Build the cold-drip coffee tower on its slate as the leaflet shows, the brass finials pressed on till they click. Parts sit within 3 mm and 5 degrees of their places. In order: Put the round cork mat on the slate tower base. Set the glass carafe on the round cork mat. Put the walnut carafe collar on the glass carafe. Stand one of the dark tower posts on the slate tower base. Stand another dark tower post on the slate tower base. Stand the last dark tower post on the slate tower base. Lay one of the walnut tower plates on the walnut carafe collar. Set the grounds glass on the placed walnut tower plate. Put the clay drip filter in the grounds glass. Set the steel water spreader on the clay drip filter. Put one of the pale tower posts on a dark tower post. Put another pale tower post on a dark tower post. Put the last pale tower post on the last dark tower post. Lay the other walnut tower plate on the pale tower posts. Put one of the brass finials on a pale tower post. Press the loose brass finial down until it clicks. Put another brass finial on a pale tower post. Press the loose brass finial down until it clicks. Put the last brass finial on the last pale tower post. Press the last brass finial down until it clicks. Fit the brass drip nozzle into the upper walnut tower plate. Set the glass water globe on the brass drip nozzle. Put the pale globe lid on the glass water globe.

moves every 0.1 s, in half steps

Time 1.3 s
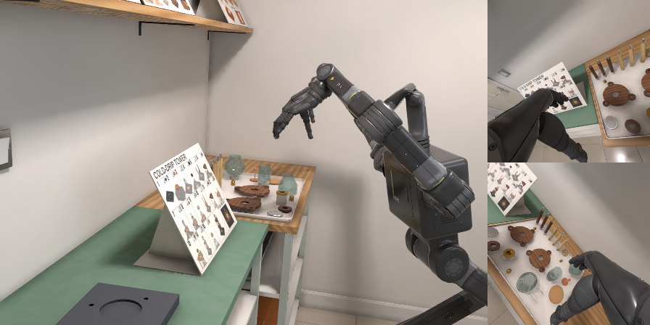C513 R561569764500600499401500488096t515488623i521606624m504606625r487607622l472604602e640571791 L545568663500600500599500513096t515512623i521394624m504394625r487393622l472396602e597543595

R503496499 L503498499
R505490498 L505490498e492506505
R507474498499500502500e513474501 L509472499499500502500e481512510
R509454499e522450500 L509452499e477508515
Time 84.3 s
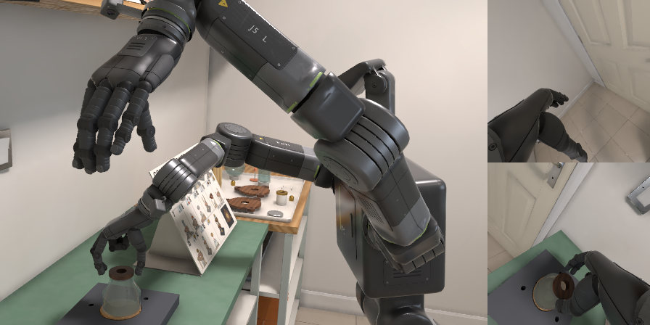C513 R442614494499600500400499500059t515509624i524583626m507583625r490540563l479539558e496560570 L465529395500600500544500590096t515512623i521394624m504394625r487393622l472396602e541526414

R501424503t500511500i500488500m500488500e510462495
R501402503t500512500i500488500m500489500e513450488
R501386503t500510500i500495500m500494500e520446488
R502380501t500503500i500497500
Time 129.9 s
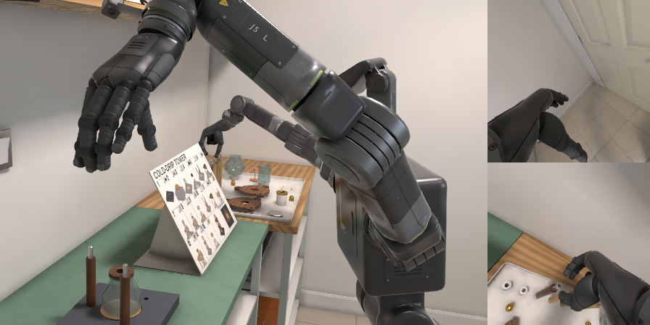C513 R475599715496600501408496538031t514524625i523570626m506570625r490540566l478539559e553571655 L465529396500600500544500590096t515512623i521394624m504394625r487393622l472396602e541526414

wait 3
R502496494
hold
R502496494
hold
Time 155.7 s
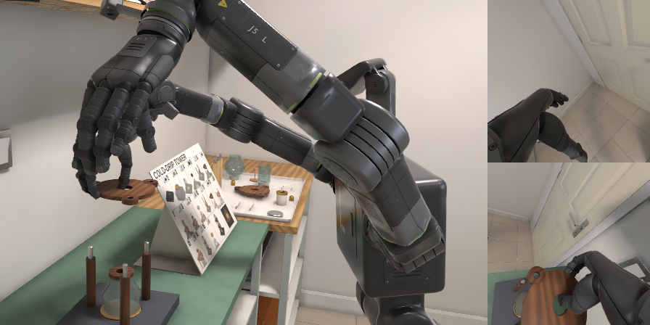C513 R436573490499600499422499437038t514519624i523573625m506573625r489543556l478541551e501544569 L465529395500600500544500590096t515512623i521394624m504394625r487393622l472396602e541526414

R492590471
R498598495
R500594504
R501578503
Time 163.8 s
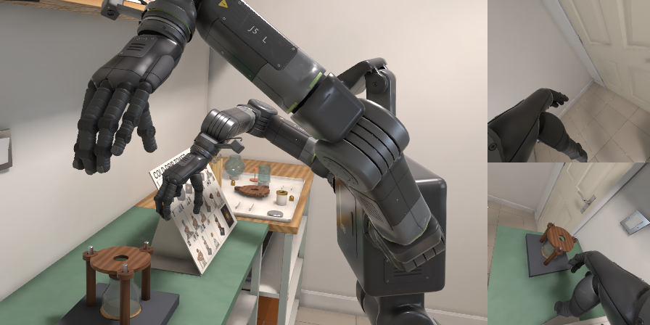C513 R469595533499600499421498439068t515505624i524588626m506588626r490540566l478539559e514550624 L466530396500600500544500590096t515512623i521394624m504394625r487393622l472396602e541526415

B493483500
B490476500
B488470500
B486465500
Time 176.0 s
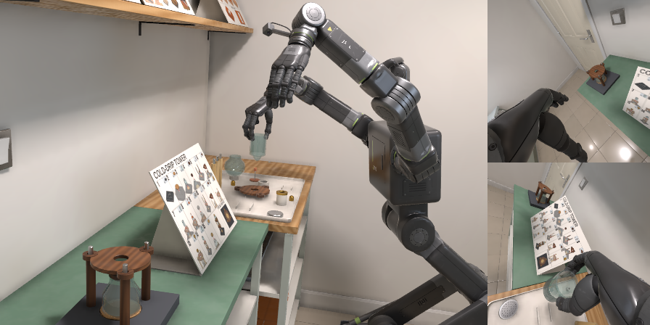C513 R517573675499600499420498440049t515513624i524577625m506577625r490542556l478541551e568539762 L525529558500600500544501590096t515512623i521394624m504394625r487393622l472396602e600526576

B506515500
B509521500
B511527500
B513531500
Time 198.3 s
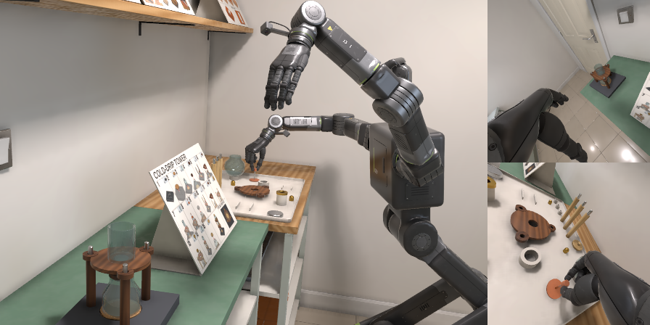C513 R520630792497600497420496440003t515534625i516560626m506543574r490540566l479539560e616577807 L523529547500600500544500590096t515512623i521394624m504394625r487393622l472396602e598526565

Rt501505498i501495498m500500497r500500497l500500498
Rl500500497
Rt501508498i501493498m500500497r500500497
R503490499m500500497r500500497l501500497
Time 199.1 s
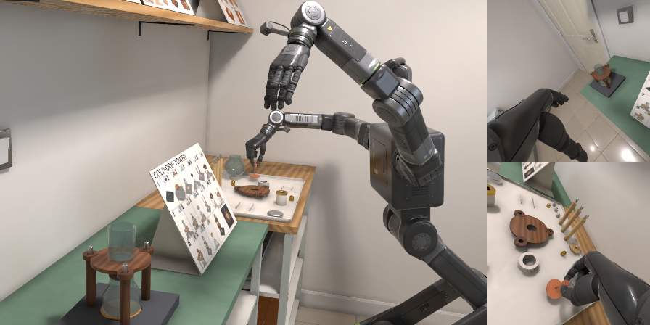C513 R520623791497600498420496440002t515535624i516559626m506544568r490540560l479539555e616576807 L523529547500600500544500590096t515512623i521394624m504394625r487393622l472396602e598526565

R499420437502506501500
R498426418500508500500l500501499
R496434406500508500500
R496442400500508500500
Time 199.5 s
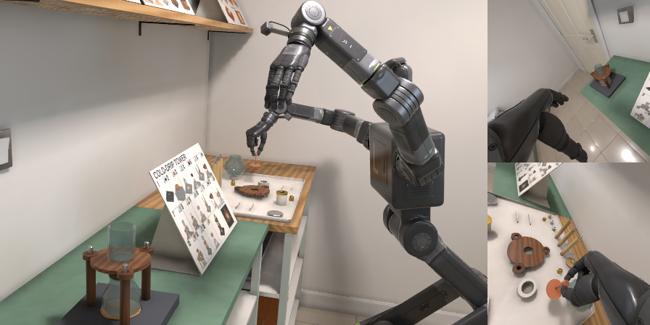C513 R519608776497600498417497444002t515534624i516559626m507544567r490541559l479541554e614573807 L523529547500600500544500590096t515512623i521394624m504394625r487393622l472396602e598526565

R495450397500510500500
R496454393500510500500e465474486 Le500502500
R498458394498510499500t502507498e459470484
R497458392500510500500e453466477
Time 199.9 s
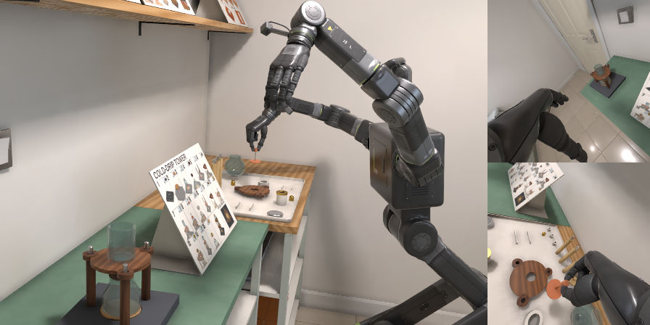C513 R518599754497600499413497450002t515534624i516559626m507544567r490541559l479541553e607568804 L523529547500600500544500590096t515512623i521394624m504394625r487393622l472396602e598526565

R496460393500510500500
R496460393500510500500
R496458393497512501500
R496460393499512502500
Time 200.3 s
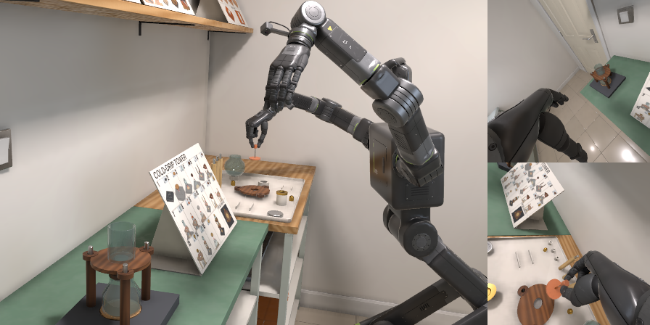C513 R517591733497600499410497457002t516534624i516559626m507544567r490541559l479541553e595561797 L523529547500600500544500590096t515512623i521394624m504394625r487393622l472396602e598526565

R496460393500510500500e437452446
R496460393500510500500e440444438
R496460395500510500500
R498462396499510502500
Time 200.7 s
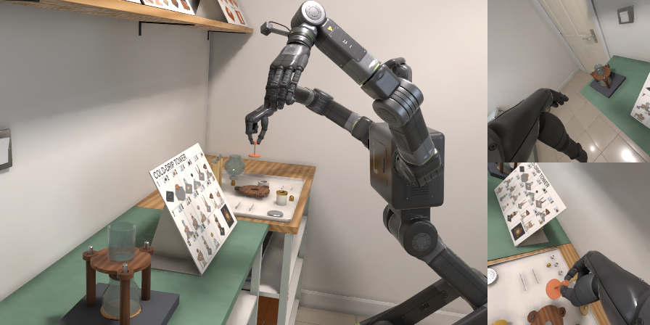C513 R516583711497600499407497464002t516534624i516559626m507544567r490541559l479541553e583551785 L523529547500600500544500590096t515512623i521394624m504394625r487393622l472396602e598526565

R498460396499510502500
R496460395499510502500e451452410
R496460393500510500500e458450404
R498462400500510500500e465458407
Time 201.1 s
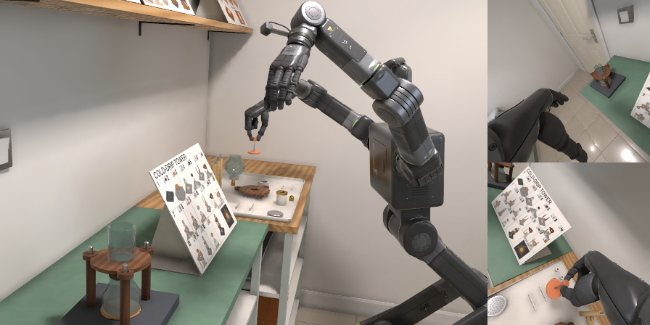C513 R514576689497600499405497470002t516534624i516559626m507544567r490541559l479541553e573541768 L523529547500600500544500590096t515512623i521394624m504394625r487393622l472396602e598526565

R498464411499510502500e474462413
R499472431499508502500
R499480452
R499488474498502499500
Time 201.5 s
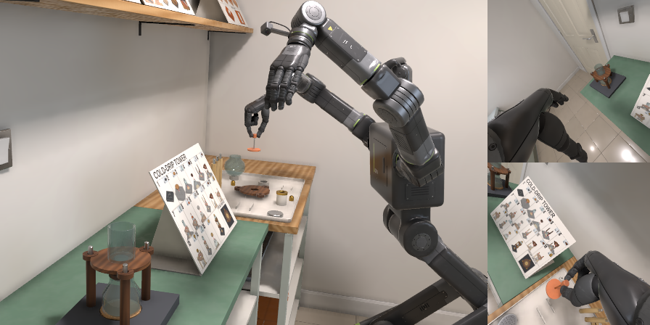C513 R514570673497600500403497476002t516534624i516559626m507544567r490541559l479541553e569535753 L523529547500600500544500590096t515512623i521394624m504394625r487393622l472396602e599526565

R501492487
R501494496
R503496499
hold
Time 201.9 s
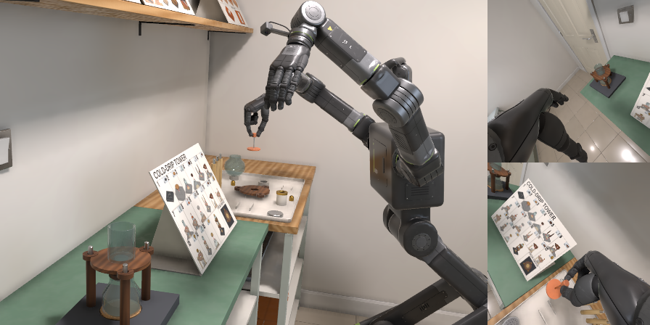C513 R513569671497600499403497476002t516534624i516559626m507544567r490541559l479541553e568535751 L523529547500600500544500590096t515512623i521394624m504394625r487393622l472396602e598526565

hold
hold
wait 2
R502498505
R502500507
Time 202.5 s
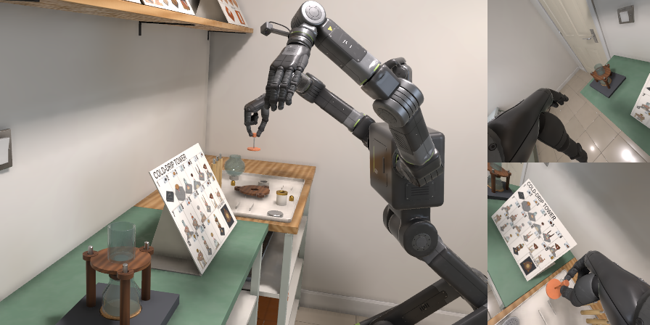C513 R513569671497600499403497476002t516534624i516559626m507544567r490541559l479541553e568535751 L523529547500600500544500590096t515512623i521394624m504394625r487393622l472396602e599526565

R502500507
hold
hold
hold
B501502500
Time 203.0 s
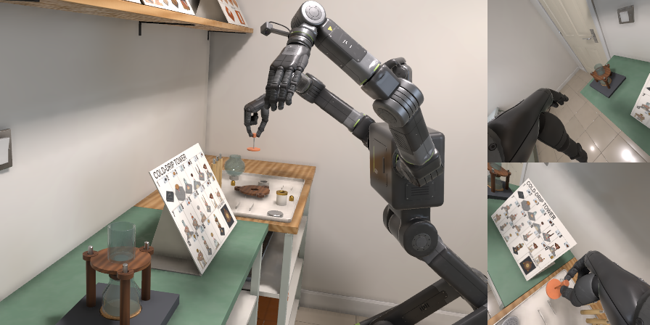C513 R513570672497600499403497476002t516534624i516559626m507544567r490541559l479541553e568535752 L523529547500600500544500590096t515512623i521394624m504394625r487393622l472396602e599526565

B503506500
B505512500
B508519500
R501498496502502501500 B511526500
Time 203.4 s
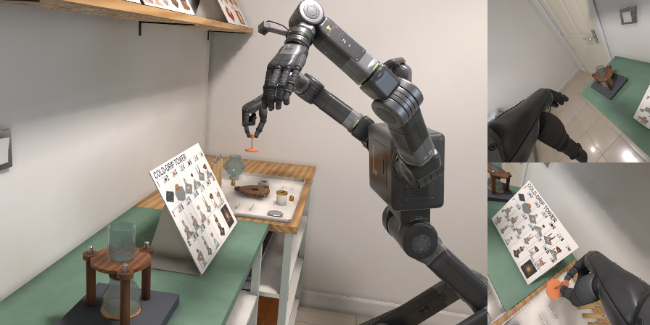C513 R511570666497600499403497476002t516534624i516559626m507544567r490541559l479541553e566535747 L521528542500600499544501590096t515512623i521394624m504394625r487393622l472396602e597526560

B514532500
B516537501
B518543501
B520548500
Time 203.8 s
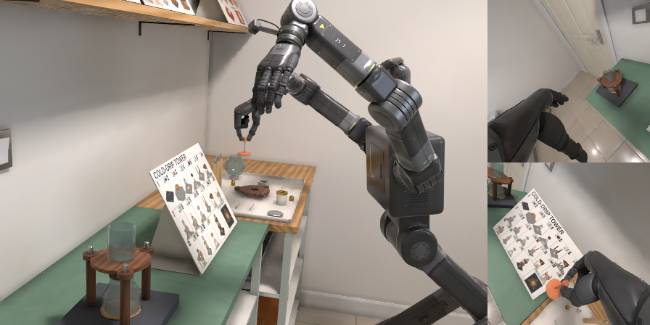C513 R504570649497600499403497477002t516534624i516559626m507544567r490541559l479541553e560535731 L514529524500600500544501590096t515512623i521394624m504394625r487393622l472396602e591526545

B522552500
B524555501
B526559501
B527562500
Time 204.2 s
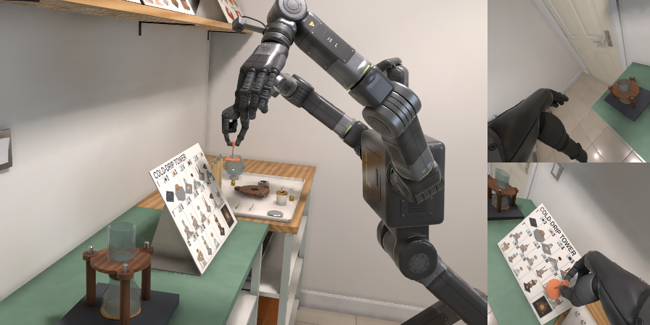C513 R495570624497600500403497477002t516534624i516559626m507544567r490541559l479541553e551535707 L505529499500600500544500590096t515512623i521394624m504394625r487393622l472396602e582526521

B528565500
B528566501
B528567501
B529568501
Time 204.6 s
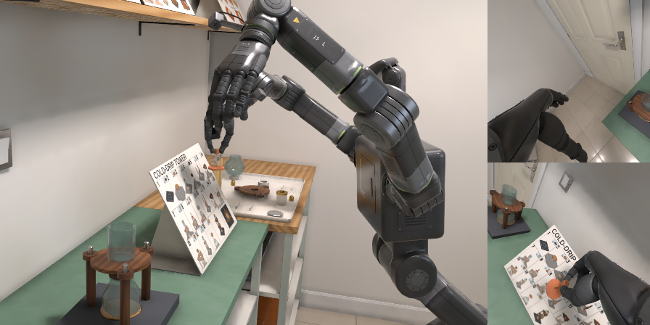C513 R484570595497600500403497477002t516534624i516559626m507544567r490541559l479541553e540535678 L494529470500600500544500590096t515512623i521394624m504394625r487393622l472396602e571526492

B529567500
B528566500
B527564501
B527563501
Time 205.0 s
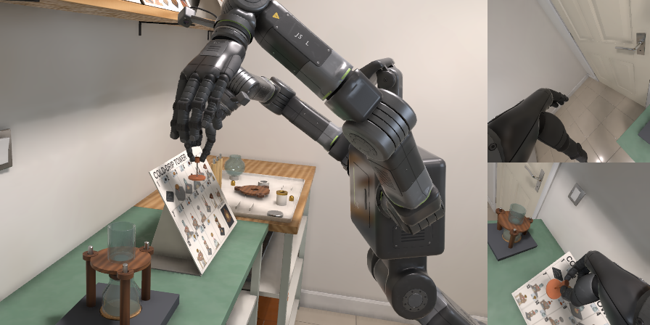C513 R473570566497600500403497476002t516534624i516559626m507544567r490541559l479541553e529535650 L484529441500600500543500590096t515512623i521394624m504394625r487393622l472396602e560526464

B526561501
B524557500
B523553500
B521548500
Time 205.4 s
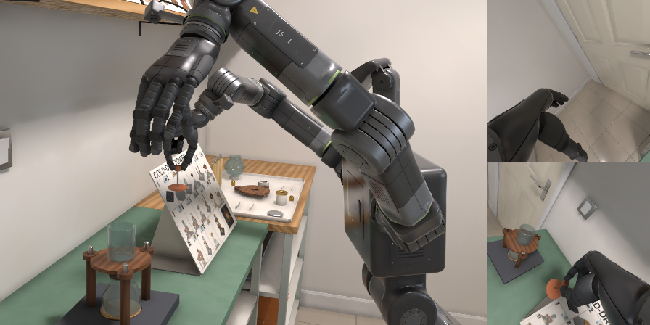C513 R464570542497600500403497476002t516534624i516559626m507544567r490541559l479541553e519535625 L474529417500600500543500590096t515512623i521394624m504394625r487393622l472396602e551526439

B519544501
B517539501
B514533500
B512527500
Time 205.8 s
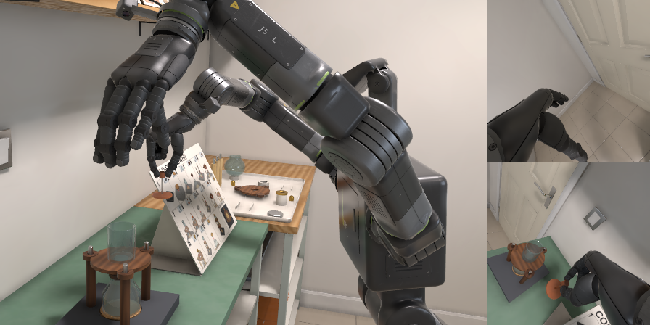C513 R458570526497600500403497476002t516534624i516559626m507544567r490541559l479541553e513535608 L468529401500600500543500590096t515512623i521394624m504394625r487393622l472396602e544526421

B509521500
B506514500
B503508500
hold
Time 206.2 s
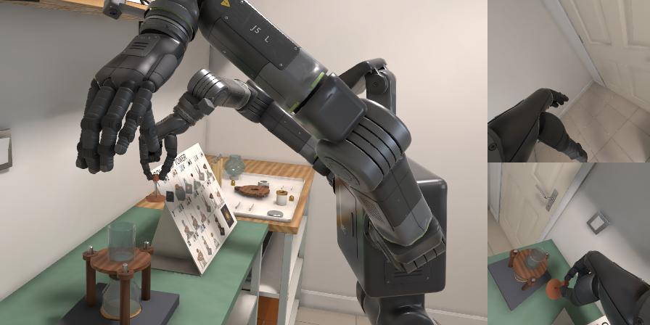C513 R456570520497600500403497476002t516534624i516559626m507544567r490541559l479541553e510535601 L466529395500600500543500590096t515512623i521394624m504394625r487393622l472396602e542526415

hold
hold
hold
hold
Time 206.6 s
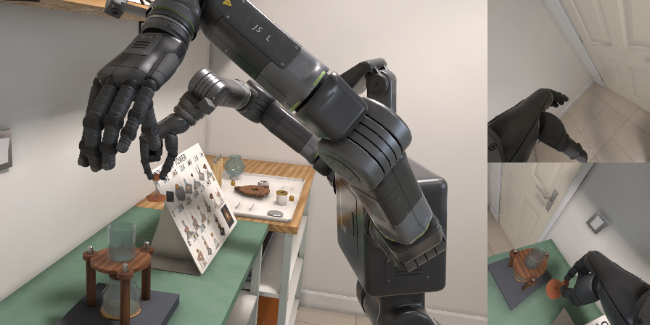C513 R456570521497600500403497476002t516534624i516559626m507544567r490541559l479541553e510535601 L467529396500600500543500590096t515512623i521394624m504394625r487393622l472396602e542526415

R497496492 L502498501
R492492482
R483488461
R471486442
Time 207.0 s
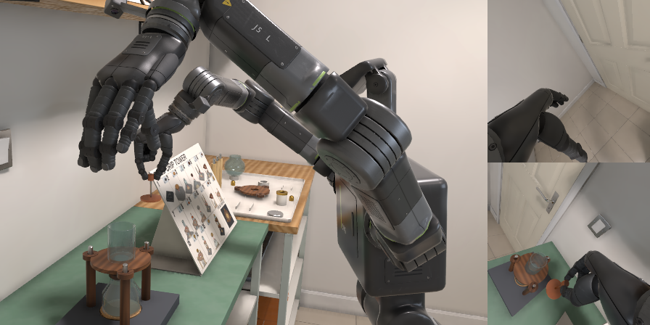C513 R453568515497600500403497476002t516534624i516559626m507544567r490541559l479541553e508535596 L467529396500600500543500590096t515512623i521394624m504394625r487393622l472396602e542526415

R461488423499498502500
R457494412
R460510420e488512405
R468522438e492516426
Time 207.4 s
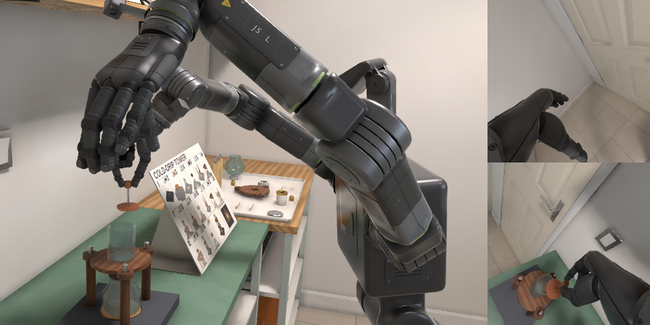C513 R444569498497600500403497475002t516534624i516559626m507544567r490541559l479541553e505536576 L466529395500600500543500590096t515512623i521394624m504394625r487393622l472396602e542526415

R481530465e493518458
R492528486
R500518500
R503510503
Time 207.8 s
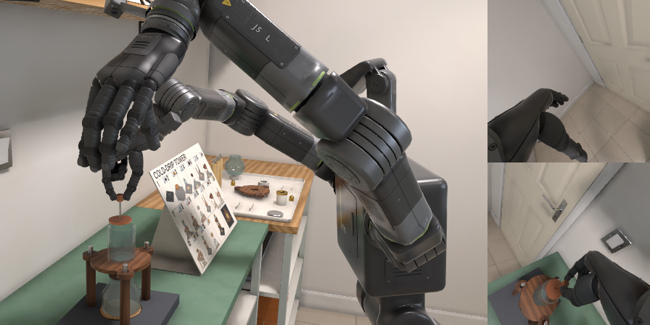C513 R442574494497600499403497475002t516534624i516559626m507544567r490541559l479541553e504539571 L467529396500600500543500590096t515512623i521394624m504394625r487393622l472396602e542526415

hold
hold
R502498501500498500500
hold
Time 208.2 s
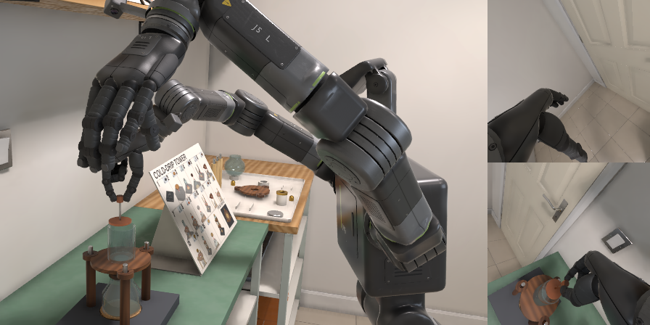C513 R442575494497600499403496475002t516534624i516559626m507544567r490541559l479541553e503539572 L467529396500600500543500590096t515512623i521394624m504394625r487393622l472396602e542526415

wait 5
R503498503
R505502504
R507506505
R507508505
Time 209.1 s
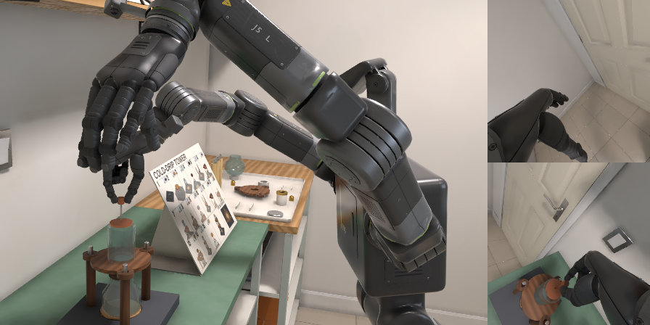C513 R443576494497600499403496474002t516534624i516559626m507544567r490541559l479541553e503540572 L467529396500600500543500590096t515512623i521394624m504394625r487393622l472396602e542526415

R502506505
R503506503
R503506503
R503508503
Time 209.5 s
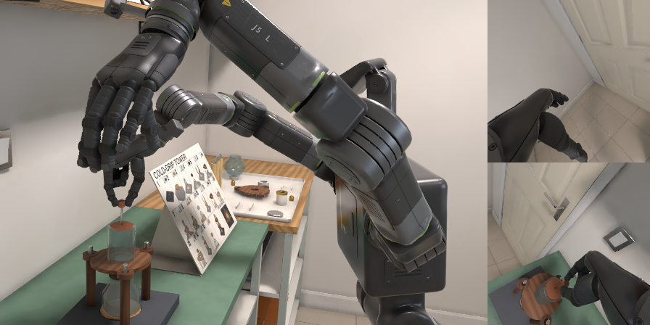C513 R443578495496600499403496474002t516534624i516559626m507544567r490541559l479541553e503540573 L467529396500600500543500590096t515512623i521394624m504394625r487393622l472396602e542526415

R501508503
R502510501
R502510501
R503510503
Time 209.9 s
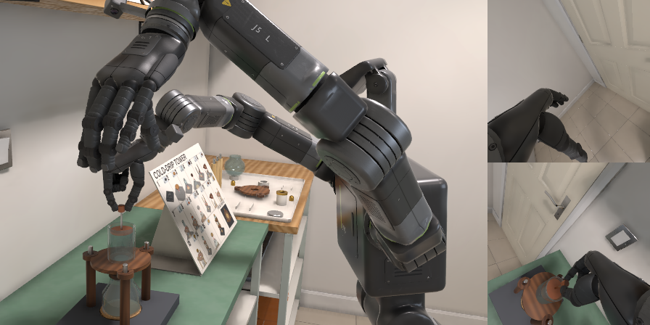C513 R443580495497600499403497475002t516534624i516559626m507544567r490541559l479541553e502542573 L467529396500600500543500590096t515512623i521394624m504394625r487393622l472396602e542526415

R503508503
R503508503
R502508501
R501508503
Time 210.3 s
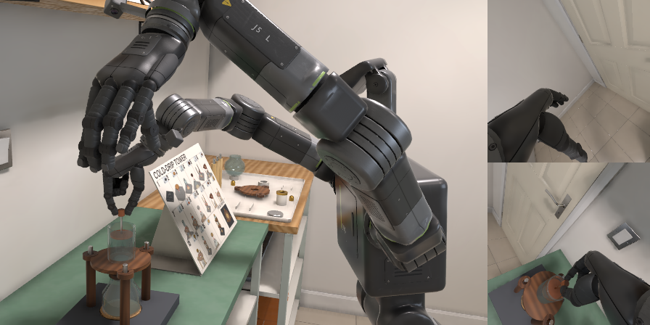C513 R443582495496600499403496474002t516534624i516559626m507544567r490541559l479541553e502542574 L467529396500600500543500590096t515512623i521394624m504394625r487393622l472396602e542526415

R502508501
R503510503
R503510503
R503510503
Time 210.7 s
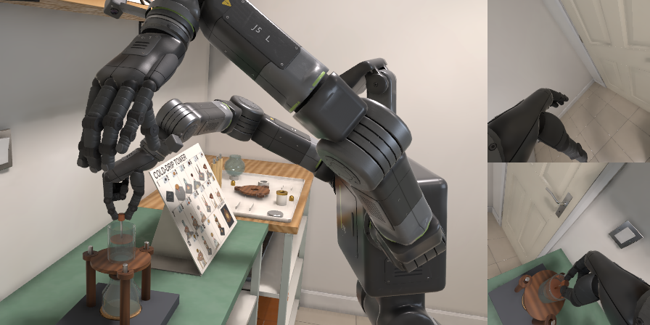C513 R443585495497600499403496475002t516534624i516559626m507544567r490541559l479541553e501544574 L467529396500600500543500590096t515512623i521394624m504394625r487393622l472396602e542526415

R502508501
R501508503
R501508503
R503510503e501498498
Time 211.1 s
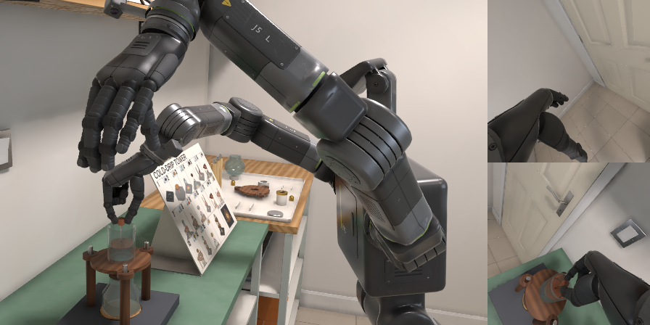C513 R443587495497600499403496474002t516534624i516559626m507544567r490541559l479541553e501545575 L467529396500600500543500590096t515512623i521394624m504394625r487393622l472396602e542526415

R503510503
R503508503
R501508503
R502508501
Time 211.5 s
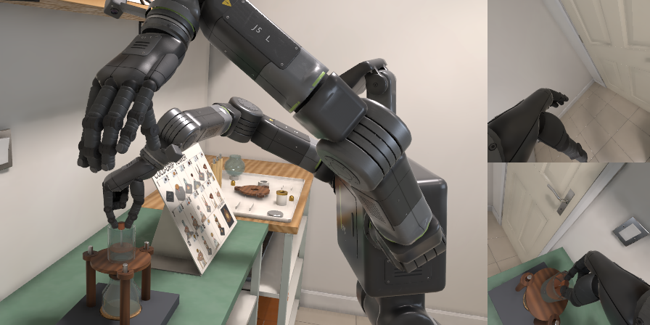C513 R443590495497600499403496475002t516534624i516559626m507544567r490541559l479541553e501545575 L467529396500600500543500590096t515512623i521394624m504394625r487393622l472396602e542526415

R502508501
R504506501
R503502503
hold
hold
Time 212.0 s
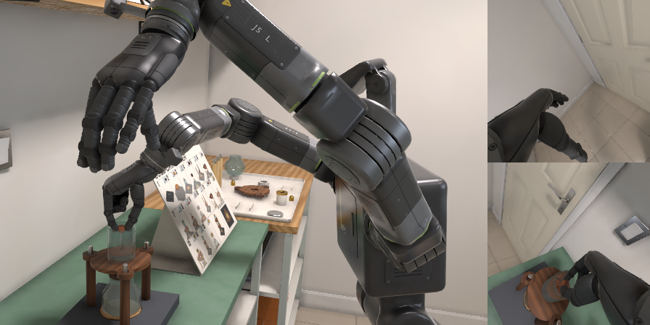C513 R443591495496600499403496474002t516534624i516559626m507544567r490541559l479541553e501545575 L467529396500600500543500590096t515512623i521394624m504394625r487393622l472396602e542526415

hold
Rt501503499i500496499
R501496503t499500500i500499500
Rt500499500i500501500
Rt500499500i500502500
